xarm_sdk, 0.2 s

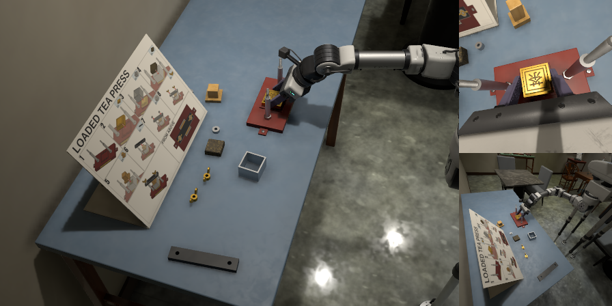R 800 -176 41, 62 13 -78, 19 -98 -1, 58. Base. Camera 315 787 1127, 35 -51 -78, -86 -51 -6
arm.set_servo_cartesian([800.1, -176.2, 41.2, -179.4, -39.2, 10.6])
arm.set_gripper_position(445)
base.move(0.0, 0.0, 0.0)

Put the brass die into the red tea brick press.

arm.set_servo_cartesian([799.3, -175.6, 37.2, -179.4, -39.3, 10.6])
arm.set_gripper_position(368)
